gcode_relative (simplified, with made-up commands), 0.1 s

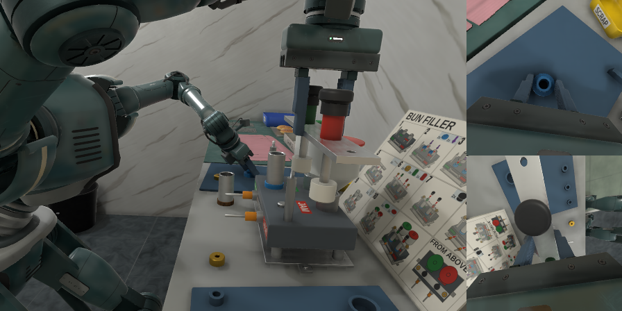R 513 -234 268, -1 -1 -100, -100 -1 1, 40. L 475 322 29, 56 34 -76, 49 -87 -3, 43. Base. Camera 394 -633 330, 2 97 -26, 100 -1 5

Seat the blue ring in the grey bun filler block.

T1 G91 G1 X0.0 Y0.0 Z0.0 A0.0 B0.0 C0.0 S29.6
T2 G91 G1 X0.1 Y-2.8 Z7.0 A0.0 B0.0 C0.0 S31.8
